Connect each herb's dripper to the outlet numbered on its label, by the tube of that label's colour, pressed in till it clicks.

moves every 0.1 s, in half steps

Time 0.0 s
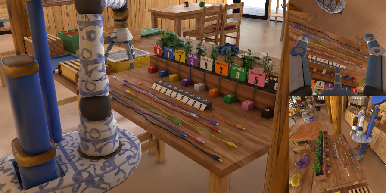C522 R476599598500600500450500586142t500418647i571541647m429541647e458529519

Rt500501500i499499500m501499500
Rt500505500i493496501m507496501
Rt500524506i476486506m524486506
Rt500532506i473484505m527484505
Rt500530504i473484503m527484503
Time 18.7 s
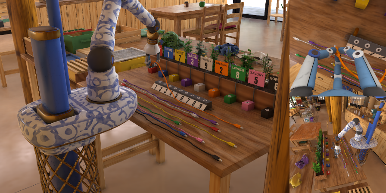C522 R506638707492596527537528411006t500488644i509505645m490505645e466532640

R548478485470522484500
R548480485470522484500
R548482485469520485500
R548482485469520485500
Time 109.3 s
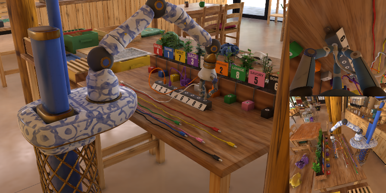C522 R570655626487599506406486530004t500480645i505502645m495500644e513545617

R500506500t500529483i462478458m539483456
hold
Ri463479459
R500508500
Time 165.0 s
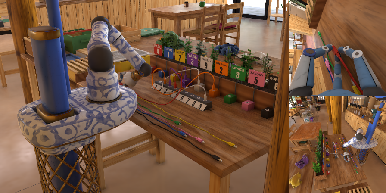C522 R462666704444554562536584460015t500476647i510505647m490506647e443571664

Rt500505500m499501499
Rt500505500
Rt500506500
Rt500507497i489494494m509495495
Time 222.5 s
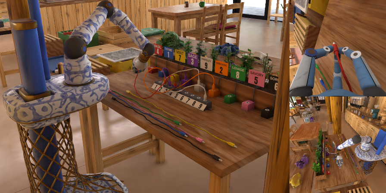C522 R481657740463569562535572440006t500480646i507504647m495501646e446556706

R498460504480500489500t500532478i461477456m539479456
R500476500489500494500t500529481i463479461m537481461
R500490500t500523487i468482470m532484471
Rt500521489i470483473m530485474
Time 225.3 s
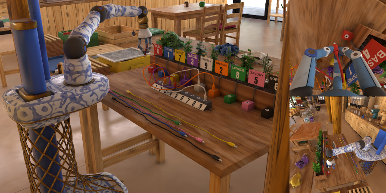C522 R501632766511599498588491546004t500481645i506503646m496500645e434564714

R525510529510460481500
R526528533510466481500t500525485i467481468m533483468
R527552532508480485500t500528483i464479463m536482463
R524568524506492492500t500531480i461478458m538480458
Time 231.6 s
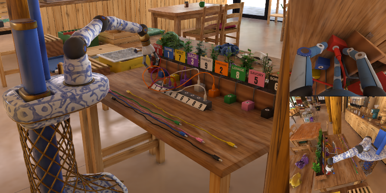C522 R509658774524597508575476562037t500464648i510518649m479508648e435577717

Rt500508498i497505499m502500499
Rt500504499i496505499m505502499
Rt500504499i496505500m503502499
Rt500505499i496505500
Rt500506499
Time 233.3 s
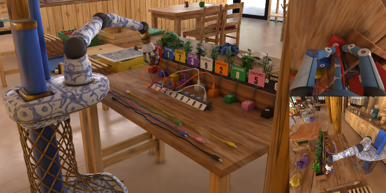C522 R509654774520597512578477558024t500485644i519511646m480511647e435573716

R495480497505504503500t500494502
R496486498503502503500t500494502m501501500
R499494498
hold
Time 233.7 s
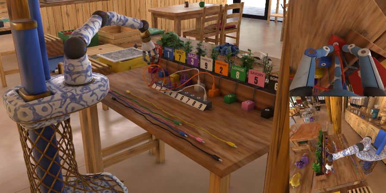C522 R508652773518597513579478557028t500479646i519511646m481511647e435571716

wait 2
Rm499500500
Rt500502500i498499500m502498500
Rt500505500i497498500m504497500
Ri496498500
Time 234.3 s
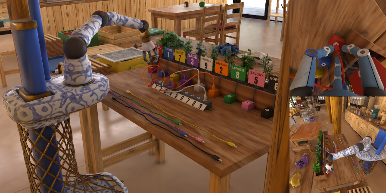C522 R508652773518597513579478557022t500481646i518510646m484509647e435571716

Rt500505500m504498500
Rt500505500i496498500m504498500
Rm504498500
Rt500505500i496498500m504498500
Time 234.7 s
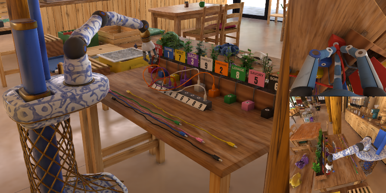C522 R508652773518597513579478557014t500486646i514508646m487507647e435571716

Rt500505500i496498500m504498500
Ri496498500m501500500
Rt500499500i496498500
Ri496498500
Rt500507497i493496496m509494495
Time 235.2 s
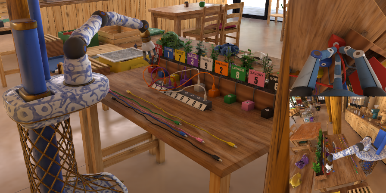C522 R508652773518597513579477557009t500488647i510506647m488507647e435570716

Rt500509496i492495495m511494494
Rt500510496i492495494m512494494
Rt500509496i491495494m512493494
Ri490494494m513493493
Rt500510495i488493493m513492492
Rt500511494i487493492m514491491
Ri486492491m515491490
Rt500512493i485492490m516490489
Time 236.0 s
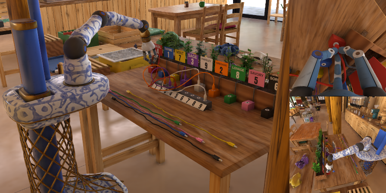C522 R508652773518597513579478557004t500492646i509505646m490506646e435571716

Rt500513493i484491490m517490489
Rt500513493i483491489m518490488
Rt500510495i484492490m517491489
Rt500510494i483491488m518490488
Rt500511494i482491488m519490488
Rt500512493i481490487m520489487
Ri480490486m521489485
R503500500502500499500t500513492i479489485m522488485
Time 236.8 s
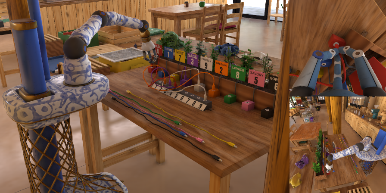C522 R508652773518598513579478557001t500495644i510504646m491504646e435570716

R502500499509500498500t500514491i478489484m522488483
R500502494513500497500t500515491m523487483
R500502494510500496500t500516490i476488482m524487481
R500502497504500499500m525487481
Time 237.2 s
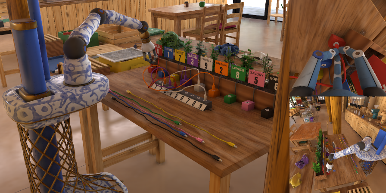C522 R507652773520596519579473556001t500495644i509504646m491504646e432567715

R503506500t500517489i475487481m526486480e497506503
R503510500t500518488i474486479m527486478
R501514502i473485479m528485478
R501520502t500519487i473485477m529485476
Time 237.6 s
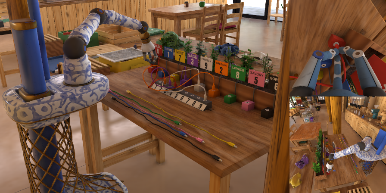C522 R508652772519596520579473555001t500496644i509505646m491504646e432567715

R501522502i472484476m530484475
R501524502
R500528503t500520486i471483474m531483473
R500530503
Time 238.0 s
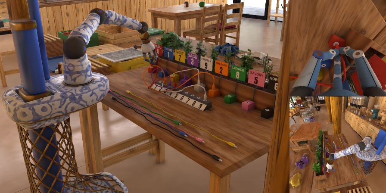C522 R508652772520596520578472555000t500496643i508506646m491504646e432567715

Rt500521485i470482472m533483471
Rt500522484i469481471m533482470
R501530502i468481470m534482469
Rt500523483i468480469m535481468
Ri467480468m535481467
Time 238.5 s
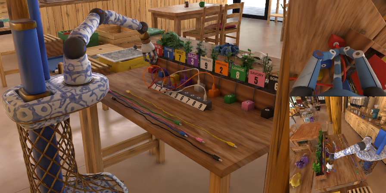C522 R508652772521596520578471555000t500496643i508506645m490504646e432567715

R500522503t500524482i467479467m536481466
R500512503t500525481i466479466m537480464
R500500503t500525480i465479464m537480463
R501492502
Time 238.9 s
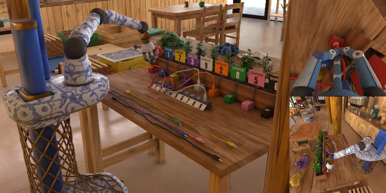C522 R508652772520596519579473555000t500496643i508506645m491503646e432567715

R501490502t500526479i465478462m538481461
hold
hold
hold
R496500501499500493500
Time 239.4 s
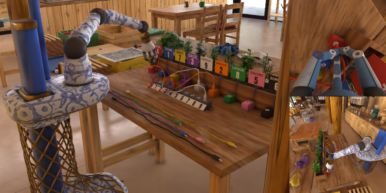C522 R508652773519596519579473555000t500496643i508505645m491503646e432567715

R493502501498500486500
R493502501
R496504501
R500508500
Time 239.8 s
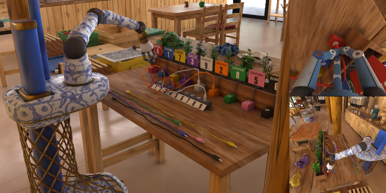C522 R507652773526595518577469556000t500496643i508505645m491503646e428567716

R498512501
R498516501
R500520500
R500522500
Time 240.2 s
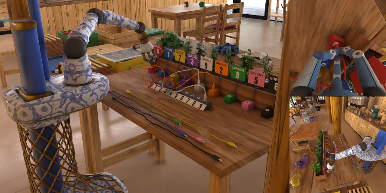C522 R507652773526595519577468556000t500497643i508505645m491503646e428567716

R497526500
R497528500
R499530498
R500530500
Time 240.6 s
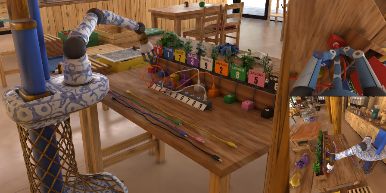C522 R507653773527594519577467555000t500497643i508506645m491503646e428567716

hold
hold
R500520500
R500510500
R500500500
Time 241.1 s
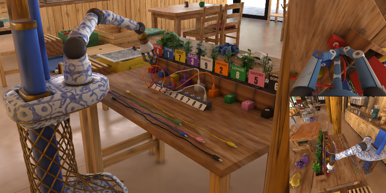C522 R507653773526595519577468556000t500497643i508505645m491503646e428567716

R500492500
R499490498
Rt500526479i464479462m539480460
hold
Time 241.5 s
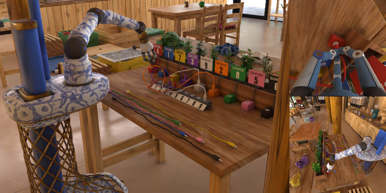C522 R507652773526595518577469556000t500497643i508505645m490503646e428566716

hold
hold
hold
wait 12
R507502499502500514500e527508495
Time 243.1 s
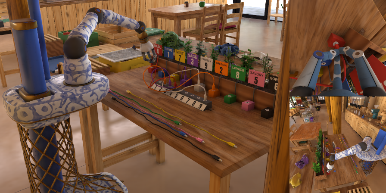C522 R507651773526595518577469556000t500498643i508505645m490503646e428566716

R511504498504500526500
R510504499504500520500
R504504499502500509500
R500508500
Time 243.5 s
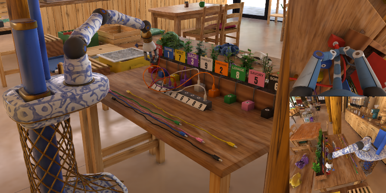C522 R508651772514597520580477555000t500498642i508505646m490503646e436567714

R500514500
R500518500
R500522500
R500526500
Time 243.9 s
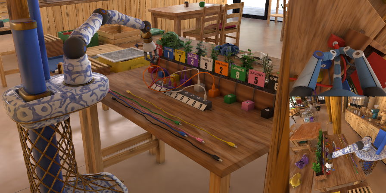C522 R509652772514597521580476555000t500498642i508506646m490504646e436567714

R499530498
R499534498
R499536498
hold
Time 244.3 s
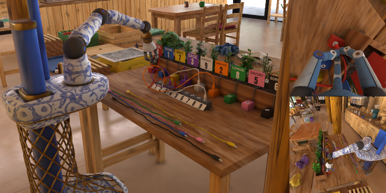C522 R509652772515596522580475554000t500499642i508506646m490504646e436567714

hold
R500526500
R500514500
R500502500
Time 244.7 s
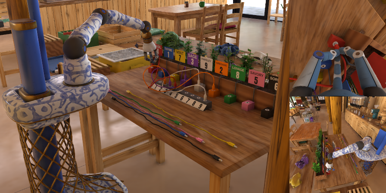C522 R509652772515597522580476554000t500499642i508506646m490504646e436567714

R500492500
R500490500
hold
hold
